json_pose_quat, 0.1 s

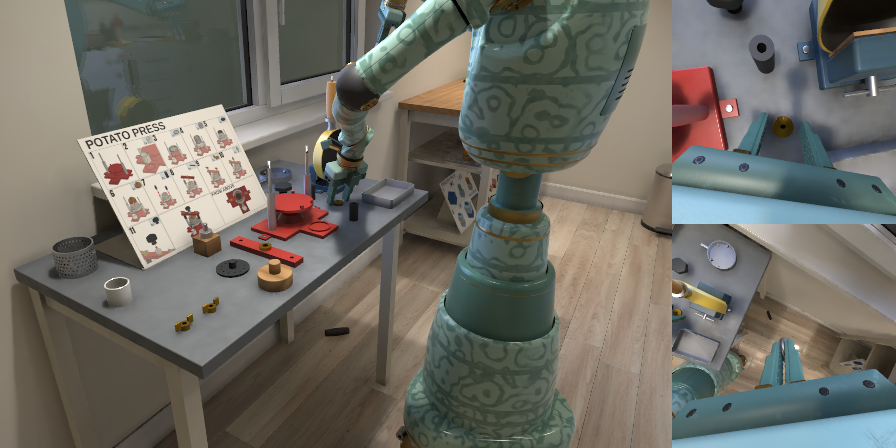R 538 -283 1149, 34 -3 -94, 59 -77 24, 5. L 460 78 777, 32 -12 -94, -37 -93 -1, 44. Base. Camera -235 1191 1312, 48 -77 -42, -84 -54 1
{"right": {"position": [0.538, -0.283, 1.149], "rotation": [0.072, 0.926, 0.333, 0.160], "gripper": 0.005}, "left": {"position": [0.460, 0.078, 0.777], "rotation": [0.029, 0.967, -0.184, 0.172], "gripper": 0.044}, "base": [0.000, 0.000, 0.000]}

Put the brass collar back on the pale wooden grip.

{"right": {"position": [0.538, -0.284, 1.149], "gripper": 0.000}, "left": {"position": [0.459, 0.078, 0.776], "gripper": 0.004}}
